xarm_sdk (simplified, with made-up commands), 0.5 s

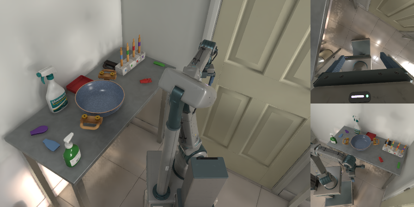R 365 -51 282, 0 0 -100, 0 -100 0, 110. Base. Camera -610 275 1108, 70 -7 -71, -4 -100 6
arm.set_servo_cartesian([364.6, -51.1, 282.3, -180.0, 0.0, 0.0])
arm.set_gripper_position(850)
base.move(0.0, 0.0, 0.0)

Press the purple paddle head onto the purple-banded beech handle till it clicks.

arm.set_servo_cartesian([364.5, -50.1, 282.4, -180.0, 0.0, 0.0])
base.move(74.1, 10.3, 16.3)
